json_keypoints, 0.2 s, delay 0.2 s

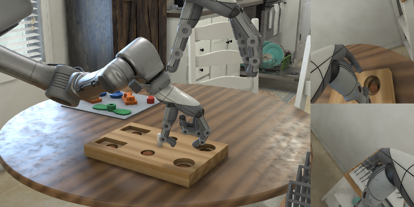R 562 -412 329, -1 0 -100, 87 -50 -1, 104, tips 9 -10 133, 25 112 135, 7 113 135, -11 113 131. L 639 -156 78, 0 0 -100, -88 47 0, 22, tips 15 -23 122, 17 -76 124, 7 -46 77, -11 -44 68. Base. Camera 242 -993 470, 34 89 -30, 93 -36 -1
{"right": {"points": [562.4, -412.0, 448.7, 508.2, -380.7, 329.1, 615.3, -442.6, 328.3], "thumb": [8.8, -10.0, 133.1], "index": [24.9, 112.3, 134.9], "middle": [6.5, 112.7, 135.3], "ring": [-11.4, 113.1, 131.3]}, "left": {"points": [638.8, -156.0, 197.9, 620.5, -146.3, 77.9, 657.4, -166.0, 77.9], "thumb": [15.2, -23.1, 122.4], "index": [17.3, -76.3, 123.8], "middle": [7.2, -46.1, 76.7], "ring": [-10.7, -43.8, 67.6]}, "base": [0.0, 0.0, 0.000]}

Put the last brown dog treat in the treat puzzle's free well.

{"right": {"points": [562.6, -411.8, 448.8, 508.3, -380.7, 329.1, 615.4, -442.6, 328.5], "thumb": [8.8, -9.9, 133.1]}, "left": {"points": [639.7, -156.1, 215.2, 621.4, -146.4, 95.2, 657.8, -165.9, 95.2], "thumb": [15.3, -24.7, 122.4], "index": [17.5, -75.8, 123.7], "middle": [7.2, -47.1, 80.3], "ring": [-10.7, -43.2, 70.9]}, "base": [0.2, 0.1, 0.000]}
